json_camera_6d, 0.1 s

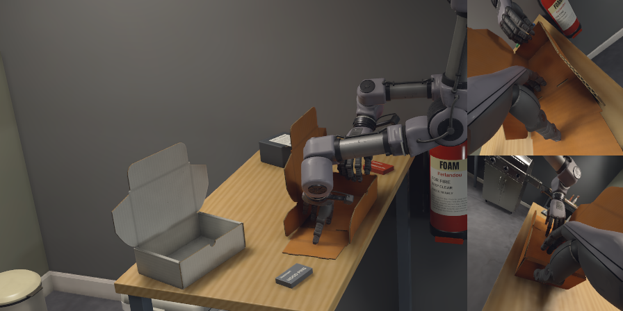R 360 57 1935, 7 99 9, -60 11 -79, 42, tips 15 18 124, 23 75 126, 5 76 125, -13 76 122, -34 75 110. L 225 190 1772, -7 91 41, -29 38 -88, 94, tips 12 8 124, 26 -103 124, 5 -99 125, -16 -100 122, -38 -96 106. Base. Camera 1665, -11 -94 -34
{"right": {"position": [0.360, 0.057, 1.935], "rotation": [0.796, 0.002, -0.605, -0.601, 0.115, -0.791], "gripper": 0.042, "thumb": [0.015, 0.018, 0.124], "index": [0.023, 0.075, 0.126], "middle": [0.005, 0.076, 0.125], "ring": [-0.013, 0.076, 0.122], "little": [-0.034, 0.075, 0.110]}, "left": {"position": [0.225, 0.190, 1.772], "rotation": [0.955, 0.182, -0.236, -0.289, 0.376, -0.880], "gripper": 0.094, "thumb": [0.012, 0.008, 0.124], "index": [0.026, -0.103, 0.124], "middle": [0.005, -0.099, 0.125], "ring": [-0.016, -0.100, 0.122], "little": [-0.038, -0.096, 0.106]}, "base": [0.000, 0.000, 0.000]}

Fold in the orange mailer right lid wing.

{"right": {"position": [0.372, 0.030, 1.940], "rotation": [0.779, 0.109, -0.617, -0.626, 0.133, -0.768], "gripper": 0.043, "thumb": [0.015, 0.017, 0.124], "index": [0.023, 0.075, 0.125], "middle": [0.005, 0.075, 0.126], "ring": [-0.014, 0.076, 0.122], "little": [-0.034, 0.076, 0.110]}, "left": {"position": [0.232, 0.204, 1.776], "rotation": [0.955, 0.179, -0.237, -0.288, 0.368, -0.884], "gripper": 0.079, "thumb": [0.015, 0.005, 0.125], "index": [0.025, -0.098, 0.125], "middle": [0.005, -0.098, 0.125], "ring": [-0.016, -0.100, 0.122], "little": [-0.038, -0.097, 0.105]}, "base": [0.000, 0.000, 0.000]}
